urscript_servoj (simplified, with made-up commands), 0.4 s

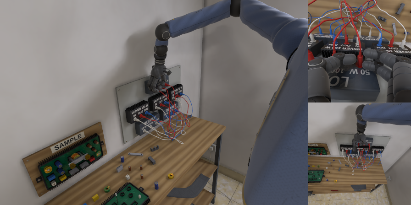R joints 121 43 -125 104 -67 9 60, 814 -317 348, 17 -1 -98, 3 100 -1, 14, tips 0 -19 158, 15 18 160, -15 17 160. Torso joints 830. Base. Camera 113 538 750, 60 -70 -40, -77 -63 -6
servoj([2.1078, 0.7549, -2.1866, 1.8236, -1.1712, 0.1513, 1.0510])
rq_move(231)
set_thumb([0.000, -0.019, 0.158])
set_index([0.015, 0.018, 0.160])
set_middle([-0.015, 0.017, 0.160])
set_torso([0.830])
set_base([0.000, 0.000, 0.0000])

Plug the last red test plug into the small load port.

servoj([2.1382, 0.7811, -2.1688, 1.8910, -1.2019, 0.1515, 1.0877])
rq_move(232)
set_index([0.015, 0.017, 0.160])
set_middle([-0.015, 0.018, 0.160])
set_base([0.000, 0.000, 0.0007])
